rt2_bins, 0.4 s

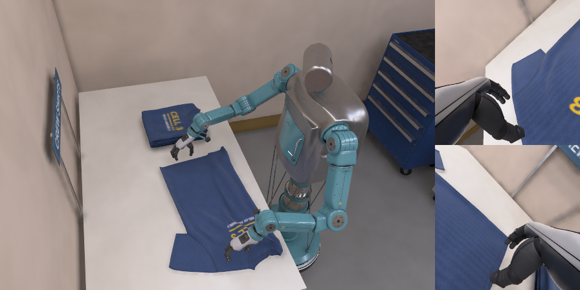R 598 -211 887, 0 0 -100, 99 13 0, 64, tips 15 7 125, 21 86 125, 4 86 125. L 491 388 887, 0 0 -100, -99 -14 0, 64, tips 15 -8 124, 21 -86 125, 4 -87 125. Base. Camera 825 1092 2258, -21 -68 -70, -96 26 4

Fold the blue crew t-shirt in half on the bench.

0 128 128 100 128 128 128 87 128 128 128 128 128 128 128 128 128 128 128 101 128 128 128 85 128 128 128 128 128 128 128 128 128 128 128 128
